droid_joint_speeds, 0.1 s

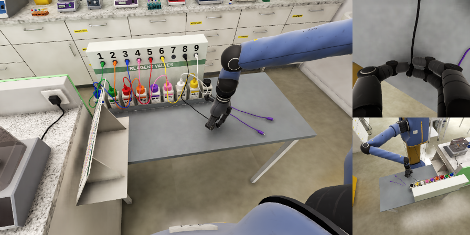R joints 102 58 -121 125 -69 -7 -148, 579 -343 835, 0 1 -100, 52 -85 -1, 5, tips 0 -16 158, 15 11 160, -15 13 160. Torso joints 697. Base. Camera 130 -27 1508, 62 -16 -77, -25 -97 0

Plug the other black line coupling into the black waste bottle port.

[0.14, 0.06, 0.12, 0.02, -0.17, 0.22, 0.46, 1.00, 0.000, 0.000, 0.000, 0.000, 0.000, 0.000, 0.000, 0.000, 0.000, 0.000, 0.000, 0.000, 0.00]
